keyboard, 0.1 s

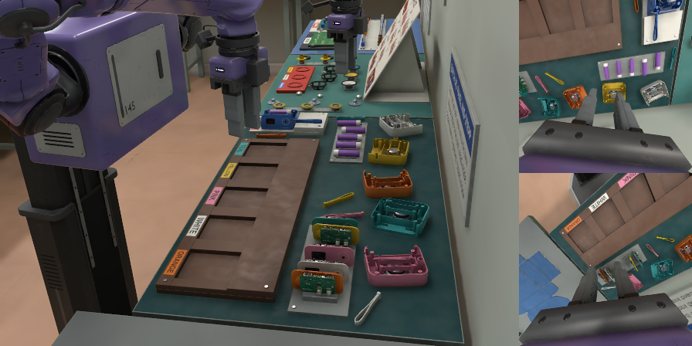R -48 354 902, -1 100 1, 60 0 80, 32. L 173 382 1300, 0 100 0, 52 0 85, 33. Base. Camera 618, -3 44 90, 100 6 0

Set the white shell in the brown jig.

R> d15 f10 s5 e9 L> d19 f17 w20 e6
